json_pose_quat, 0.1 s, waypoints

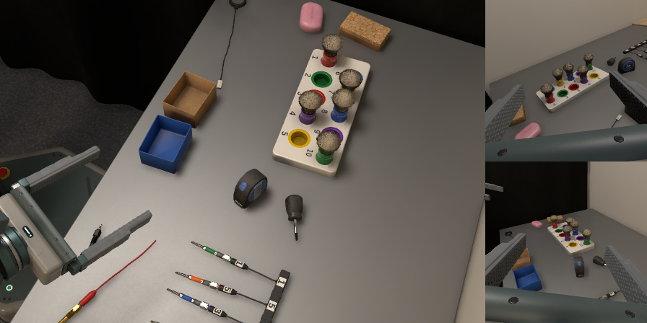R 330 -495 303, 84 49 -23, 44 -87 -21, 118. L 641 86 275, 41 -87 -26, -91 -41 -4, 128. Camera 382 -977 1107, 15 51 -85, 97 -25 2
{"right": {"position": [0.330, -0.495, 0.303], "rotation": [0.226, -0.775, -0.118, -0.578], "gripper": 0.118}, "left": {"position": [0.641, 0.086, 0.275], "rotation": [0.315, 0.663, -0.440, 0.518], "gripper": 0.128}}

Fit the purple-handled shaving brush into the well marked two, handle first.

{"right": {"position": [0.364, -0.487, 0.296], "rotation": [0.229, -0.772, -0.110, -0.583], "gripper": 0.110}, "left": {"position": [0.641, 0.087, 0.275], "rotation": [0.315, 0.662, -0.440, 0.518]}}
